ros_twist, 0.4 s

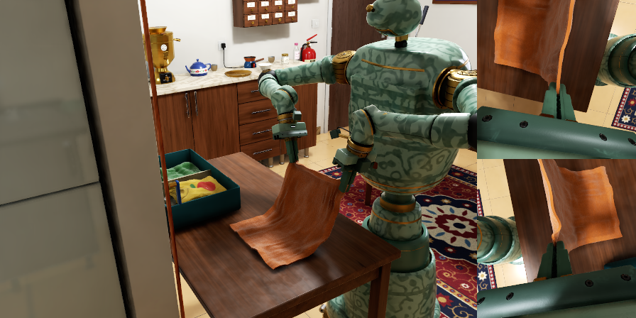R 387 -117 973, 12 44 -89, 99 0 14, 4. L 385 135 972, 14 -21 -97, -99 1 -14, 3. Base. Camera 1131 953 1520, -41 -83 -38, -88 46 -5

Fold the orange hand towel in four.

right_twist: {linear: {x: -0.078, y: -0.001, z: -0.053}, angular: {x: 0.01, y: 0.16, z: 0.00}}
right_gripper: {position: 0.000}
left_twist: {linear: {x: -0.077, y: -0.001, z: -0.053}, angular: {x: 0.00, y: 0.18, z: 0.01}}
left_gripper: {position: 0.000}
cmd_vel: {linear: {x: 0.000, y: 0.000}, angular: {z: 0.000}}
